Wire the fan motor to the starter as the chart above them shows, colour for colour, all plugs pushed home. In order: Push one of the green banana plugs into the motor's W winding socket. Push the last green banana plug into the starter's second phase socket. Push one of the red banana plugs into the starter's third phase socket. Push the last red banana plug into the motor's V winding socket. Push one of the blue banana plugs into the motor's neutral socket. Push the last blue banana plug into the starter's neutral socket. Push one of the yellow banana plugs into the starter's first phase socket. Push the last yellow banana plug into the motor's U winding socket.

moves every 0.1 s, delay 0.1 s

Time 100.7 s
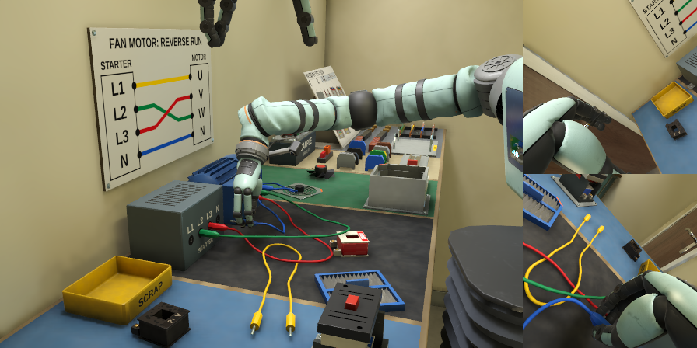C516 R497581466500600500464500407008t512529604i520548605m505549605e562538531 L503496372500600500598500483079t513506604i518414605m503414605e571482316

R498498502500503500500
R495499503500505500500
R493499503
R493498503
R493498503
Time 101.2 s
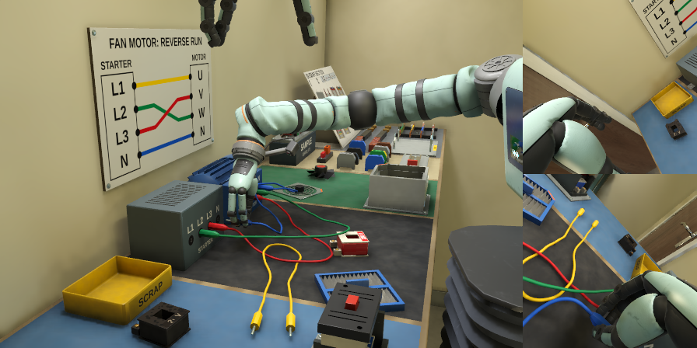C516 R494581467500600500460500408008t512529604i520548605m505549605e561538530 L504496372500600500598500483079t513506604i518414605m503414605e571482316

R494499503
R496499503
R498498502
R498498502
R498498502
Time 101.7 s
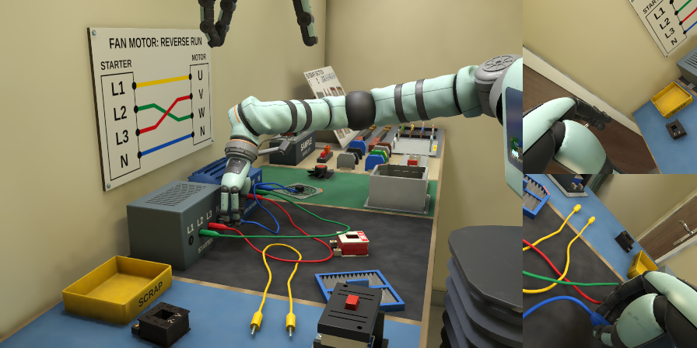C516 R491581468500600500460500408008t512529604i520548605m505549605e560538529 L504496372500600500598500483079t513506604i518414605m503414605e571482316

R498498501
R499499501t502512496i498494498m500493496
R500499501
hold
hold
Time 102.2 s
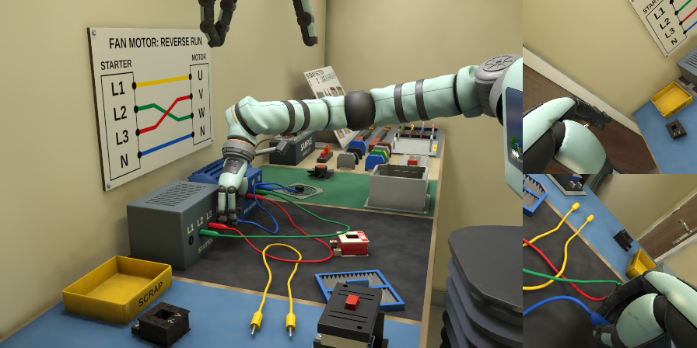C516 R490581468500600500460500408008t512529604i519548605m505549605e559538528 L504496372500600500598500483079t513506604i518414605m503414605e571482316

R500498501t503522491i498489496m499488495
R498498502t506535481i497482492m499482490
R497498502t507538476i497480490m499480488
R496498503t506539476i496479489m499479487
R495498504500498500500
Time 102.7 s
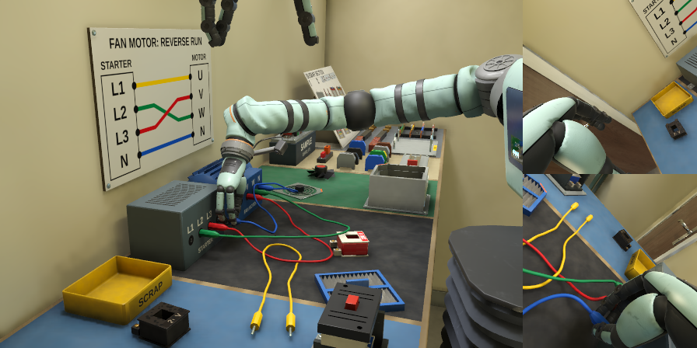C516 R489581468500600500461500408006t513530604i520548605m505549605e559538527 L504496372500600500598500483079t513506604i518414605m503414605e571482316

R495498504500495500500t505538476i496478489
R496499503500494500500
R497498503500495501500t503531484i497483492m499484491
R499498503500497501500t500511497i499494498m500494498
R501498502t499499500i503500500m500501500
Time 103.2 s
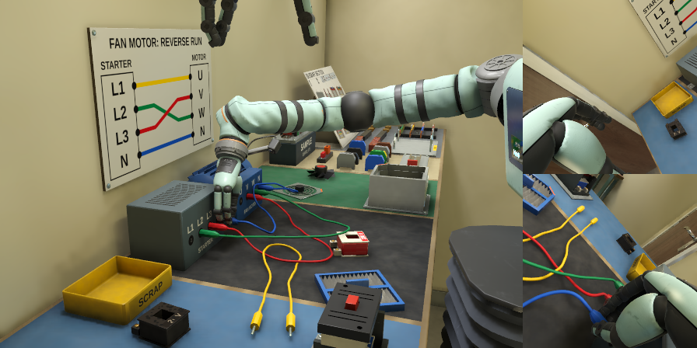C516 R487581469500600500469500405006t514530604i515549605m504548605e557538524 L504496372500600500598500483079t513506604i518414605m503414605e571482317

R501499502t499499500i505501500m501501500
R503499501500499500500t499499499i501501499m500502499
R507498499500493500500t499498499i501502499m500502499
R510499498500486500500t499497500i500502500m500503500
R511500497500484500500i501502500
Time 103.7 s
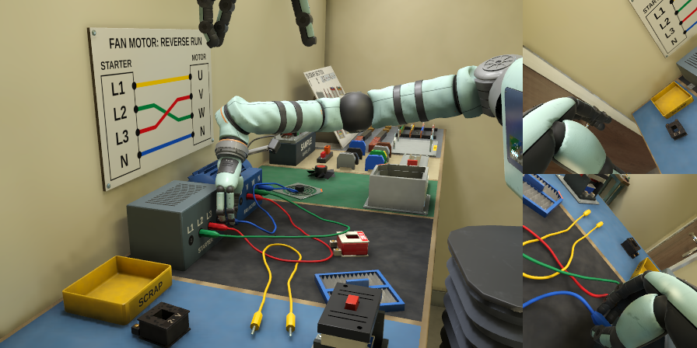C516 R489581469500600500476500403012t513527604i520552605m505551605e557538524 L503496373500600500598500483079t513506604i518414605m503414605e571482316

R510500497500483500500t500501501i500499501m500498501
R507499499500483500500t500504500i500496500m500495500
R504499500500484500500t500505500m500495500
R502499500500490500500t500505500i500495500m500494500
R501498500t500504500i500495500m500495500
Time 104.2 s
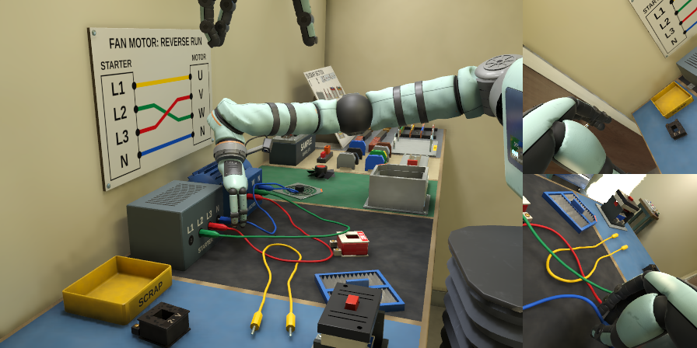C516 R492582468500600500508500400007t513529605i520550605m505548606e555538518 L503496372500600500598500483079t513506604i518414605m503414605e571482316

R501498501t500499500i500494500m500494500
R500498502i499493499m500500499
R499499502i499492499m500500499
R498499503i499492498
R497499503t500509498i498494498m499495498
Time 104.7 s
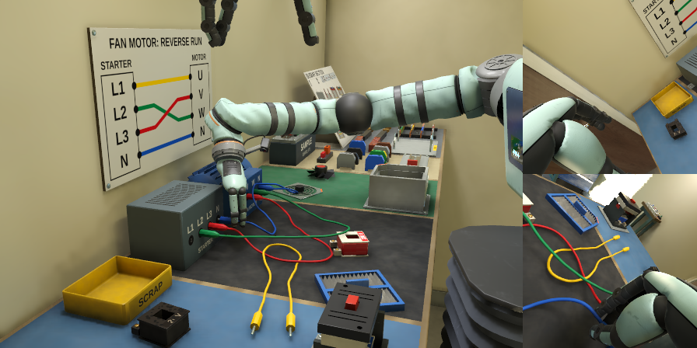C516 R491581468500600500508500400006t514528605i521546607m506547606e554538517 L504496372500600500598500483079t513506604i518414605m503414605e571482316

R496499504t501526489i495486493m499487493
R496499504t504538478i493479489m498480488
R495499504t503540473i492477487m497478485
R494499505t502538474i493478488m495478486
R494499505
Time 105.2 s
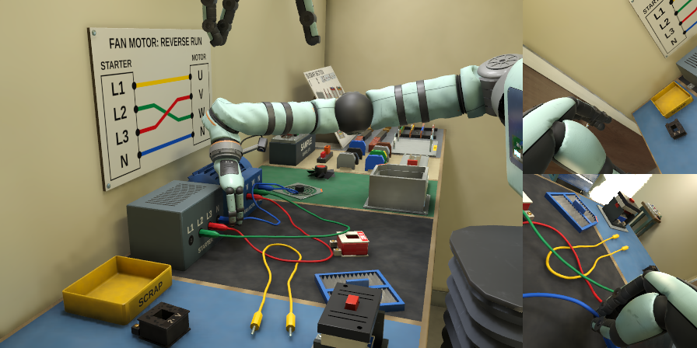C516 R490581469501600500508500400000t518534603i521544606m506547606e553538515 L504496372500600500598500483079t513506604i518414605m503414605e571482317

R494499505t502536475m497477485
R493499505i492476487m497476485
hold
hold
hold
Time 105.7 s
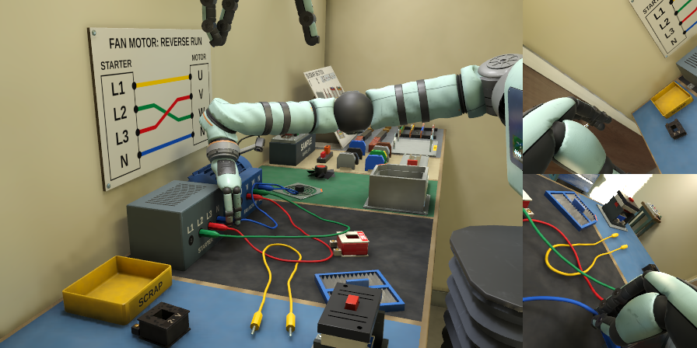C516 R489581469501600500508500400000t519536603i522545606m506547606e553537513 L504496372500600500598500483079t513506604i518414605m503414605e571482317

hold
R500499503t501535477i492478489
R503499502t499526485i494483491m498483489
R504499501t496506497i497497497m499496496
R506497500t494490501i500510500m500506499
R509491498t494488502i499509499m500508499
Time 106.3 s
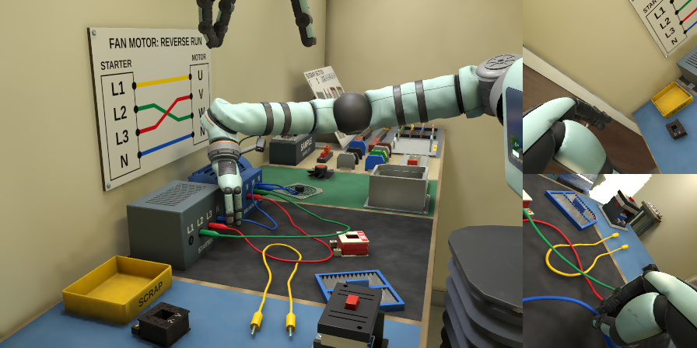C516 R489581469500600500508500400000t518535603i521546606m505548606e553538515 L503497372500600500598500483079t513506604i518414605m503414605e571482317

R512484496t494487502i499509500m500507500
R517475495t497493501i499504499m500504500e504490514
R521468494t500498500i500501500m500501500e505486517
R524464493t501501500i500499500m500499500e505484517
R526461492
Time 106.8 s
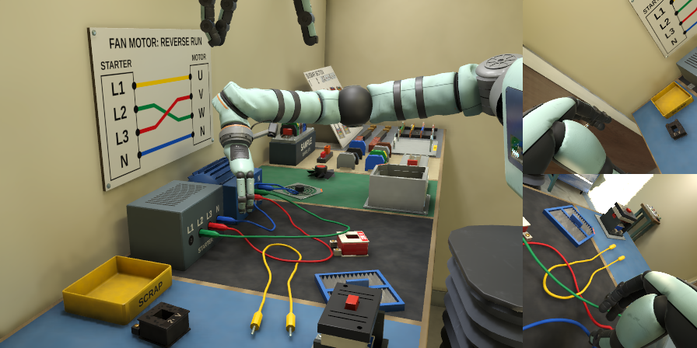C516 R498570466500600500508500400020t512523604i520556605m505555605e557532525 L504496372500600500598500483079t513506604i518414605m503414605e571482316

R526460491i500499500
R527460491
R528460491
R527460491
R526462491
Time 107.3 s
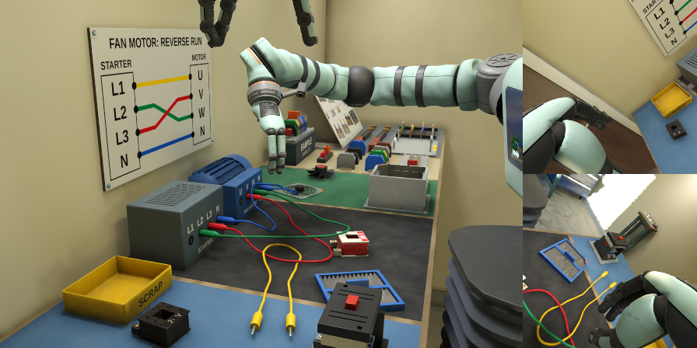C516 R510551461500600500508500400018t513524605i520555605m505554605e559523531 L504496372500600500598500483079t513506604i518414605m503414605e571482316

R524465492
R519472494
R513479496
R508489498
R503496500
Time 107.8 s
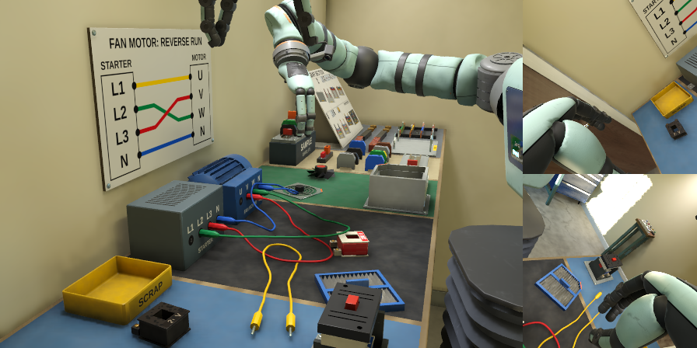C516 R521534457500600500508500400018t513524605i520555605m505554605e561513533 L504496372500600500598500483079t513506604i518414605m503414605e571482316

hold
hold
B500501501
B502509508
B506523522
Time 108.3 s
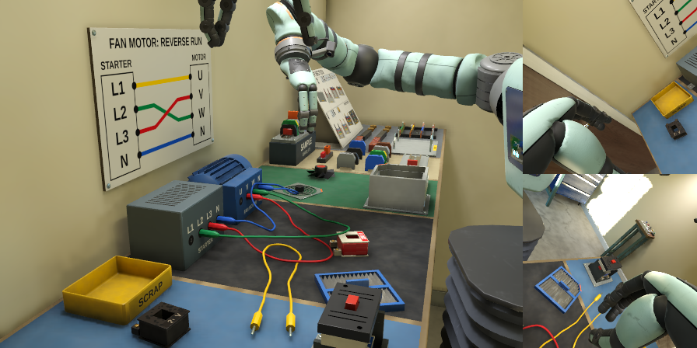C516 R522534457500600500508500400018t513524605i520555605m505554605e561513533 L504496372500600500599500483079t513506604i518414605m503414605e571482316

B509537535
B511546543
B511549545
B510545541
B508533531
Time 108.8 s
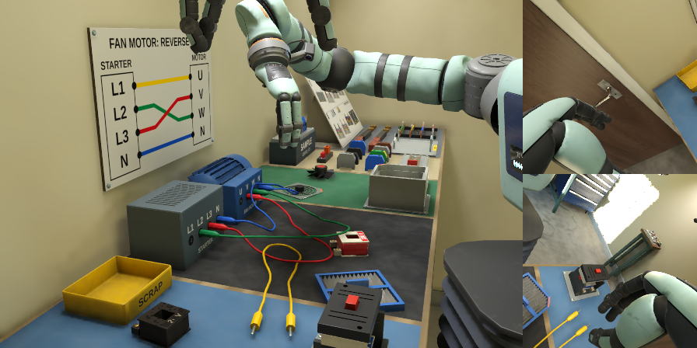C516 R510534417501600500522500403018t513524605i520555605m505554605e536513496 L504497330500600501600500498079t513506604i518414605m503414605e582482284

B504517517
hold
hold
hold
hold
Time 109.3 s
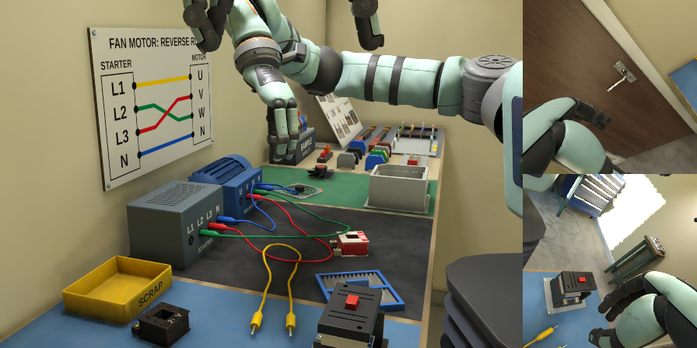C516 R509534408500600499526499404018t513524605i520555605m505554605e533513490 L507496322500600500600500502079t513506604i518414605m503414605e584481279

hold
hold
hold
hold
hold
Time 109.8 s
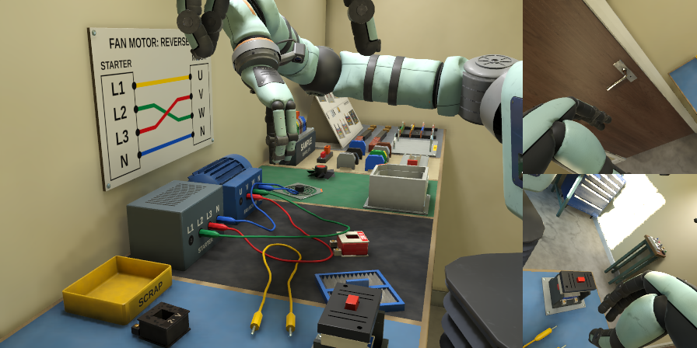C516 R508534406500600500527500404018t513524605i520555605m505554605e532513489 L507497320500600500600500502079t513506604i518414605m503414605e584482279

hold
R500499499
R499500497499502500500
R496501495498504501500
R492502493497506502500e499500498
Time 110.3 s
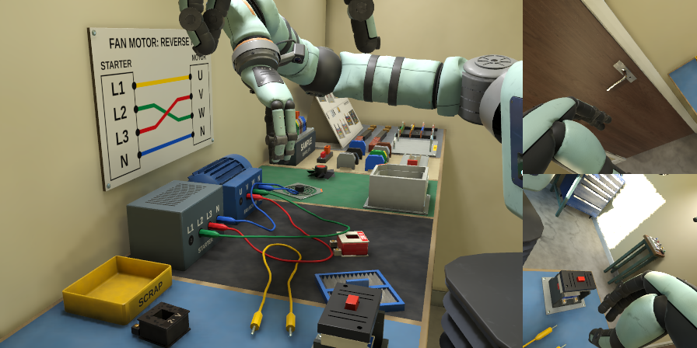C516 R508534406500600499525499403018t513524605i520555605m505554605e532513489 L507496321500600500600500502079t513506604i518414605m503414605e584482279

R488504490496509502500e499498497
R483506487495511503500e499500497
R478507484493513505500e498502495
R474507482491514506500e497503494
R469506482490515508500e498502495
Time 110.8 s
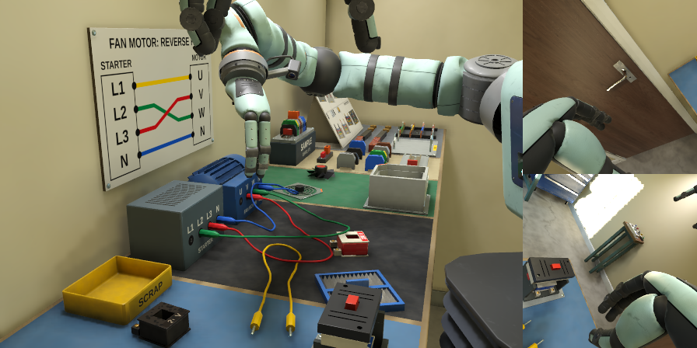C516 R497538398493599490505490401018t513524605i520555605m505554605e531513487 L507496321500600500600500502079t513506604i518414605m503414605e584482279

R465505482489515511500e498503495
R463503482487514514500e498503495
R463501483485512517500e498503495
R463497484484510520500e498503495
R466493484483507522500e497503492
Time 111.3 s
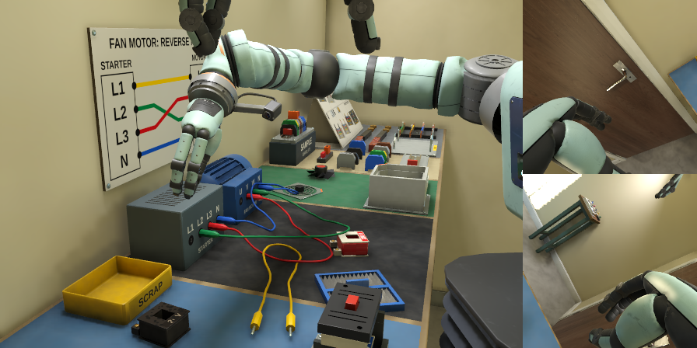C516 R476540388466590473486466407018t513524605i520555605m505554605e530514484 L507496321500600500600500502079t513506604i518414605m503414605e584482279

R472488484482503524500e497503492
R479481484482499527500e497501491
R490475482482493529500
R503468479484485531500e497497486
R517464477486479532500e497490483
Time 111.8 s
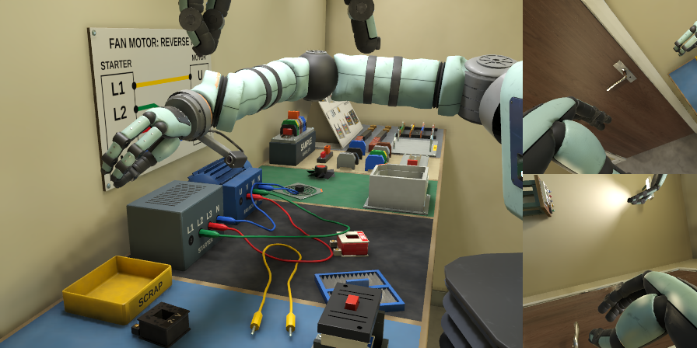C516 R463530377433551446513437423018t513524605i520555605m505554605e529514479 L507496321500600500600500502079t513506604i518414605m503414605e584482279

R532466475491473531500e496489479
R542475477497468528500e497489478
R548487482503465525500e498487477
R549500490510464521500e499488477
R546512499517465517500e500486476
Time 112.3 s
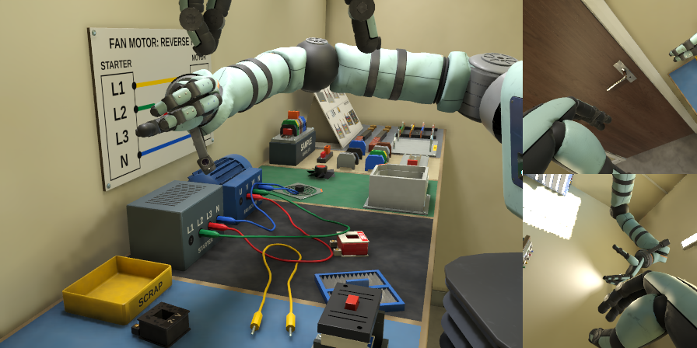C516 R484517364459516410579457456018t513524605i520555605m505554605e527507468 L507496321500600500600500502079t513506604i518414605m503414605e584482279

R540520508524468513500e501485476
R532525517529471510500e503487478
R522526525532476508500e502488477
R514523530535482505500e503488478
R507517532536488503500e504489479
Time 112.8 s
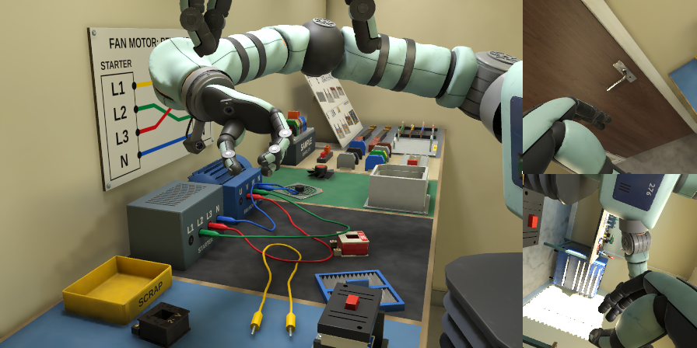C516 R502531372501558418599487492018t513524605i520555605m505554605e528499458 L507496321500600500600500502079t513506604i518414605m503414605e584482279

R503511533535492503500e503490478
R501505531533496503500e503492480
R499499529531501502500e503493483
R498496525528503502500e505493484
R498494521524504502500e504495486 Le497503500
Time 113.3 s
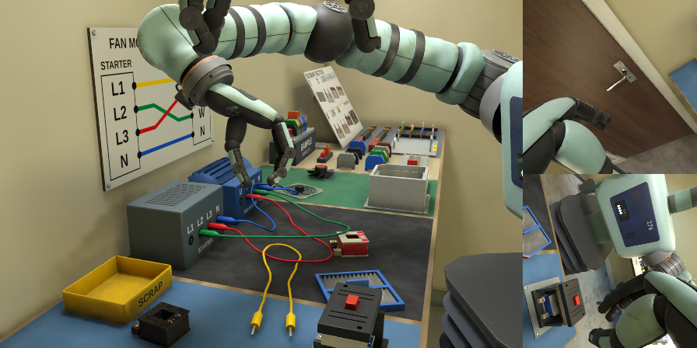C516 R502537388505593463600493495018t513524605i520555605m505554605e530495451 L507496321500600500600500502079t513506604i518414605m503414605e584482279

R499493517520505502500e503495489
R500492513516505502500e503495491
R501494510511505502500e501498493
R502495507507503501500e501499494
R502497504504501500500e500502495
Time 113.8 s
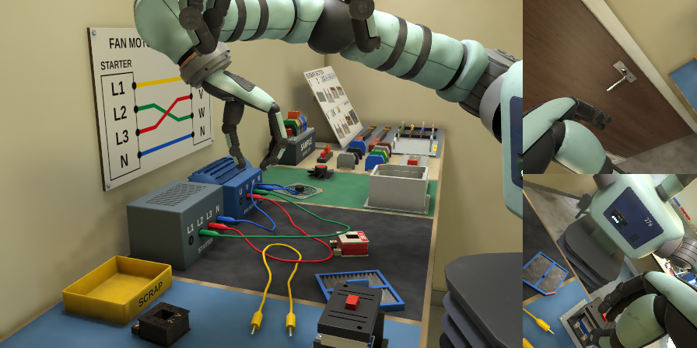C516 R500534398500600498599500484018t513524605i520555605m505554605e532491447 L507496321500600500600500502079t513506604i518414605m503414605e584482279

R501499502e501503496
hold
hold
hold
hold
hold
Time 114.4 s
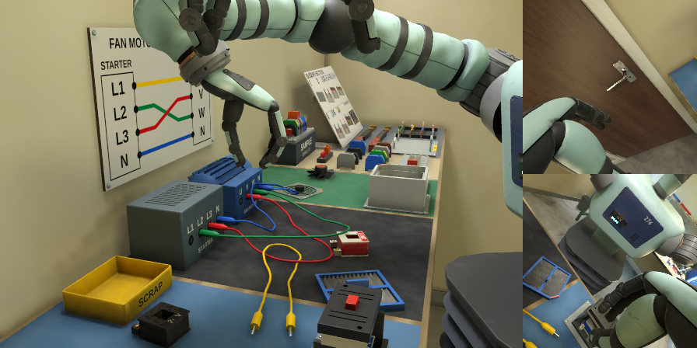C516 R500534398500600500599500484018t513524605i520555605m505554605e532492446 L507496321500600500600500502079t513506604i518414605m503414605e584482279

R503499502
hold
hold
R503509501t500498500i500502500m500502500
R503521501
R502534502
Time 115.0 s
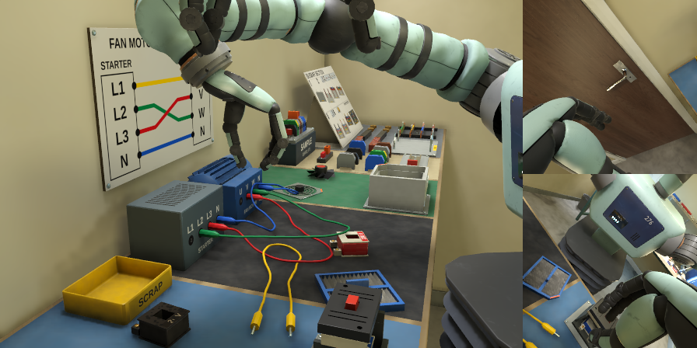C516 R501537398500600500599500484020t513523605i520555605m505555605e531494448 L507496321500600500600500502079t513506604i518414605m503414605e584482279

R502544502
R502549501
R502551501
R502551501
R502548501
